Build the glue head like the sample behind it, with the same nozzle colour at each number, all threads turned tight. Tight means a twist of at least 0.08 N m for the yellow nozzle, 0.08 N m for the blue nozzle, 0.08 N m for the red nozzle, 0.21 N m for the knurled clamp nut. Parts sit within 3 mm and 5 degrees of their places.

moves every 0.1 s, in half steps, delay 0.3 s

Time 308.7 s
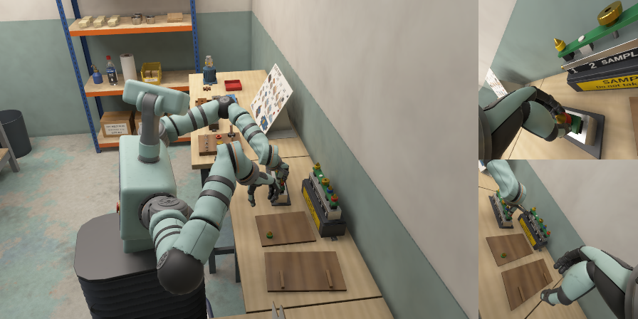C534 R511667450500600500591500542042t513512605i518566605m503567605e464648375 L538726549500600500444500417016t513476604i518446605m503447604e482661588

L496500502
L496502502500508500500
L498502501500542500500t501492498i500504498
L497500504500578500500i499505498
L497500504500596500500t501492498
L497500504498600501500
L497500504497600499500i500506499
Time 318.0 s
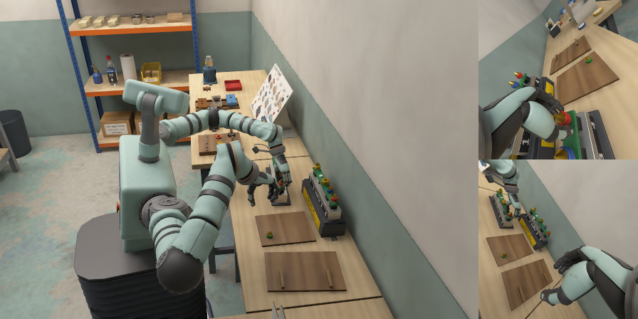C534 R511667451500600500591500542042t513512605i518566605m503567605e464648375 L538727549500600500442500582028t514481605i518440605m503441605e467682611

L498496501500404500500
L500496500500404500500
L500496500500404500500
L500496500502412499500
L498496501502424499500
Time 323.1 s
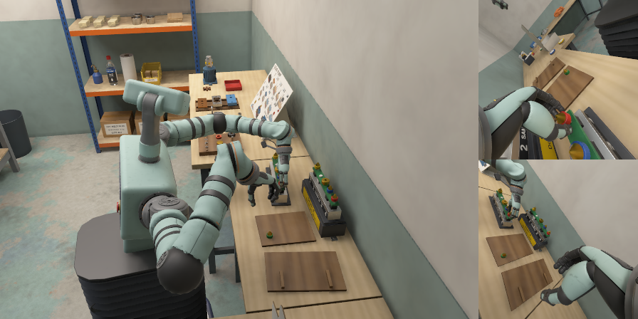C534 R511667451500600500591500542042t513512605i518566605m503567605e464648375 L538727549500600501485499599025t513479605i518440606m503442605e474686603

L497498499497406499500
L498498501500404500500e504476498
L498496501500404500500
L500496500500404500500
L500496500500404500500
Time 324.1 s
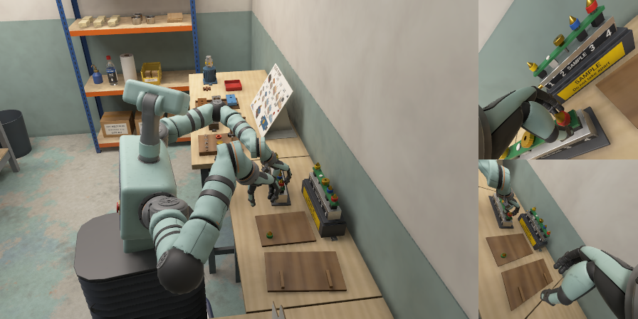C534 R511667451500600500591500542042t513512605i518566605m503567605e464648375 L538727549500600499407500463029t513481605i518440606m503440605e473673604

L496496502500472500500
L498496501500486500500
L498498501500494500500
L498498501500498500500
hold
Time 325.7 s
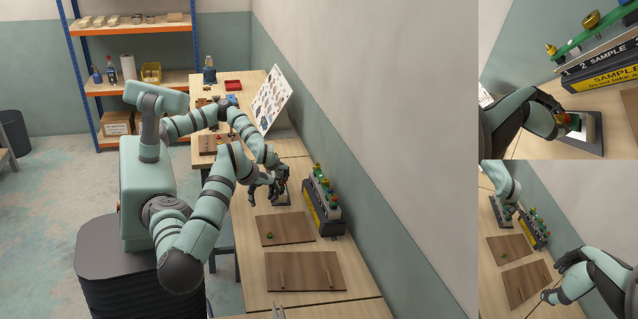C534 R511667450500600500591500542042t513512605i518566605m503567605e464648375 L538726549500600500430500429017t513476604i518446605m503446605e481667593

L497496504497600499500t500491498i500508498
L498498501499604498500t499490497i500509497m500503498
L498498501499604498500t499489497
L498496501497604499500
L499496503498604501500
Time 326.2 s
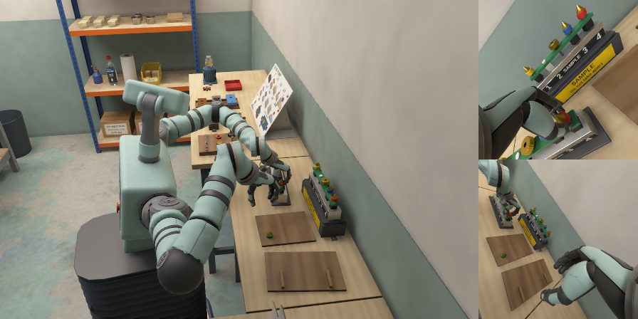C534 R511667451500600500591500542042t513512605i518566605m503567605e464648375 L538727549499600500400499490016t513475604i518446606m503447605e472674606

L499496503498604501500
L499496503497602499500
L498496501497604499500
L500496500498604501500
L500496500498604501500
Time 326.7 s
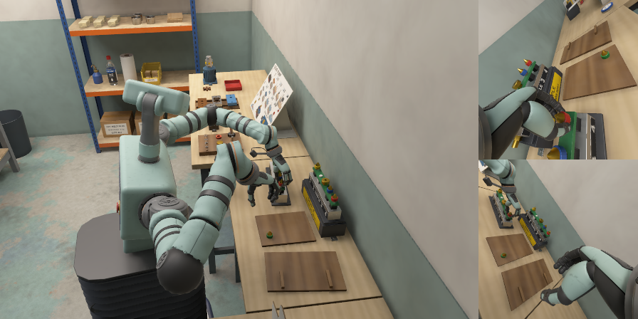C534 R511667450500600500591500542042t513512605i518566605m503567605e464648375 L538727549499600501437499578016t513475604i518446605m503447604e466681612

L497496499500604500500
L497496499500598500500
L499494498500560500500
L497494499500522500500
hold
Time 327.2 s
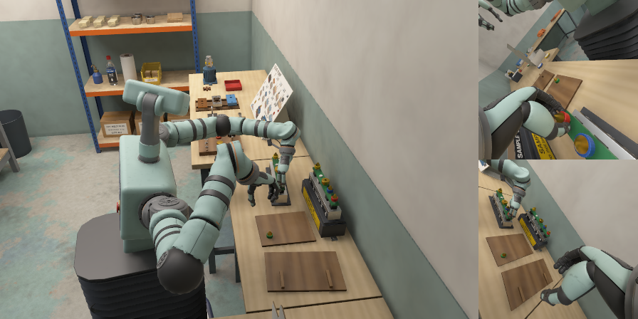C534 R511667451500600500591500542042t513512605i518566605m503567605e464648375 L538727549500600500529500596016t513474604i518446605m503446604e478686597

hold
Lt499494498i499507498
hold
hold
L497494499t499491498m501502500
Lt499490497i500508498m501503499
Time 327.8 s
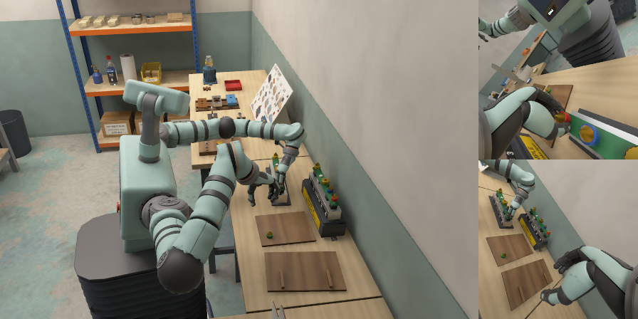C534 R511667451500600500591500542042t513512605i518566605m503567605e464648375 L538727549500600500546500589016t513475604i518446605m503447604e482685590

Lt500489497
hold
Lt499491498i499507498
L497494499500498500500t500495499i499504499m500501500
L497494499500496500500t500499500i499500500m500500501
L497494499500484500500t500501500i500499500m500499500
L497496499500462500500t500501500i500498500m500498500
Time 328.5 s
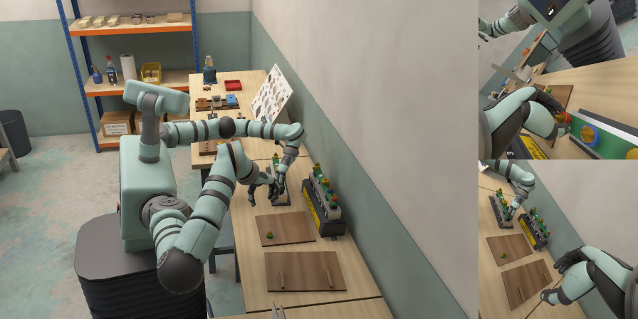C534 R511667451500600500591500542042t513512605i518566605m503567605e464648375 L538727549500600500546500589016t513475604i518446605m504447605e482685590

L496498502500440500500t500501500i500498500m500497500e467504553
L496498502500420500500t500502500i500497500m500496500
L495498503500408500500t500504500i500496500
L497496504499406498500
L496498502499404498500t500502500m500498500
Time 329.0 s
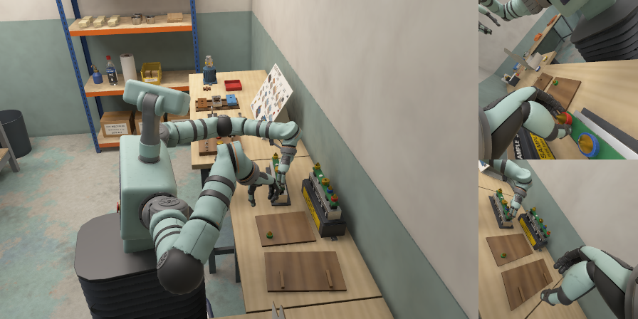C534 R511667450500600500591500542042t513512605i518566605m503567605e464648375 L538726549500600500519500598021t512478605i518444606m504445605e478685597

L497498499500404500500
L497496499500406500500
L497498499497406499500m500499500
L498498501497406499500
L499496503500404500500
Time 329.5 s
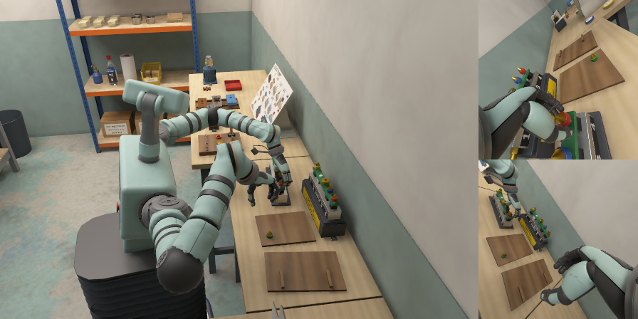C534 R511667451500600500591500542042t513512605i518566605m503567605e464648375 L538726549500600501435499576028t512481605i518440606m504441605e466680612

L498496501502404499500
L497496499502404499500
L500496500502408499500
L500496500502416499500
L498496501502432499500
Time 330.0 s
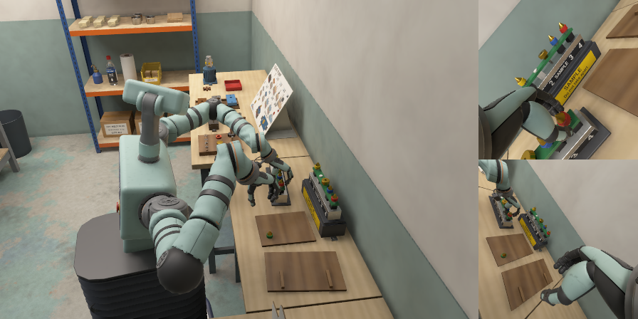C534 R511667451500600500591500542042t513512605i518566605m503567605e464648375 L538726549500600500400500497029t512482605i518440606m504440605e470672608

L496496502500450500500
L496496502500466500500
L496496502501480502500
L498498501501490502500
hold
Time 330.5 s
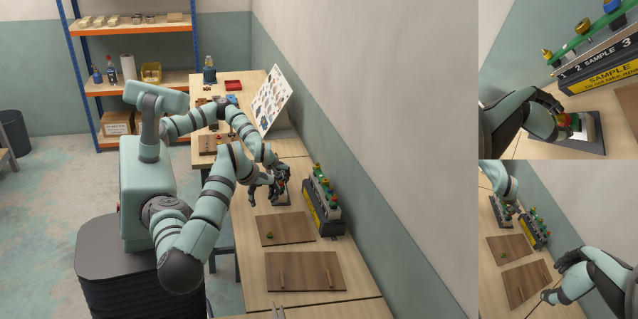C534 R511667450500600500591500542042t513512605i518566605m503567605e464648375 L538726549501600500426500433029t512482605i518440606m504440605e479666595

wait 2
L496496502
Lt500496500i500504500m500502500
Lt500494500i500506500m500505500
Lt500494500i500506500
L498498501500502500500t500495499i500505499m500505500
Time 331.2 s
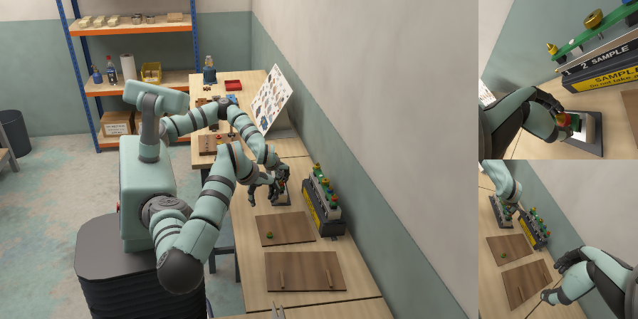C534 R511667451500600500591500542042t513512605i518566605m503567605e464648375 L538726549500600500432500426029t512482605i518440606m504440605e481665592

Lt500498499m499500500
L496496502500502500500t501494498i499505498m500500499
L496496502500506500500t502489497i499508498m500501499
L498496501499512498500t502488497i499509498m500503499
L498496501499524498500
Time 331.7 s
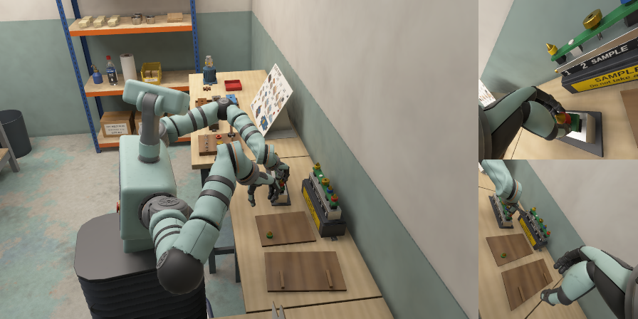C534 R511667451500600500591500542042t513512605i518566605m503567605e464648375 L538726549500600500432500427018t512476605i518446605m503446605e481665592

L496498502500556500500i500509497
L496498502498588501500t501489497
L496498502498600501500
L498498501500602500500
L498498501499604498500
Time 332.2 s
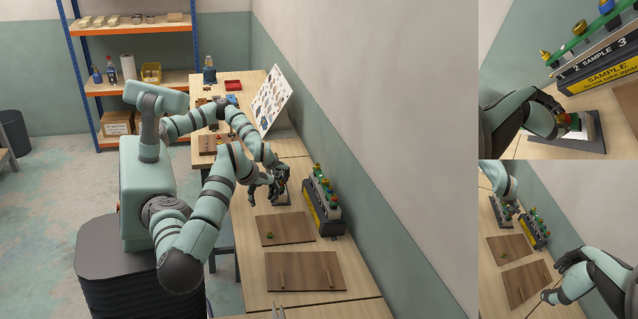C534 R511667450500600500591500542042t513512605i518566605m503567605e464648375 L538726549500600501416500446016t513475604i518446606m503447604e478668598

L498498501497604499500
L498498501498604501500
L498498501500604500500
L500496500499604498500
L500496500499604498500
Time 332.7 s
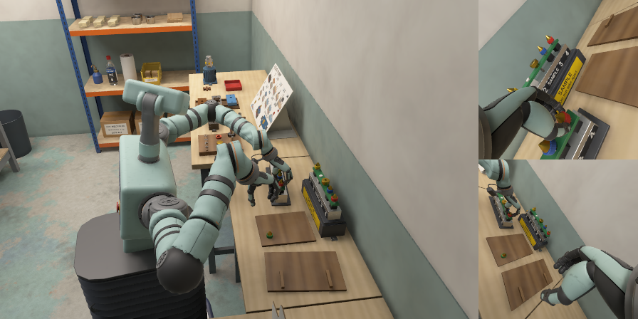C534 R511667451500600500591500542042t513512605i518566605m503567605e464648375 L538726549500600501408499538015t512474604i518446605m503447604e466677612

L497498499500606500500
L497498499500604500500
L497496499500604500500
L496496497500598500500
L496496497502562499500
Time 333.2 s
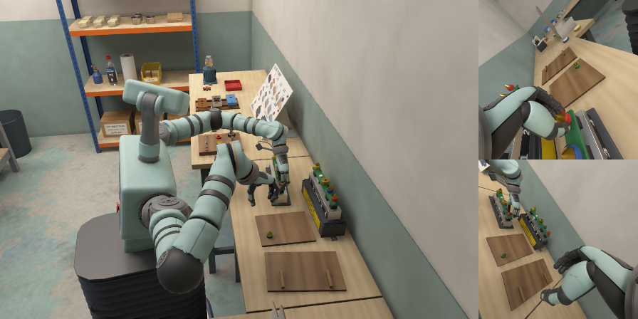C534 R511667451500600500591500542042t513512605i518566605m503567605e464648375 L538727549500600500481500598015t513474604i518446605m503447604e472685606

hold
L496496500
hold
Lt500492498i499507498
L496496500502498499500t500497499i500502499
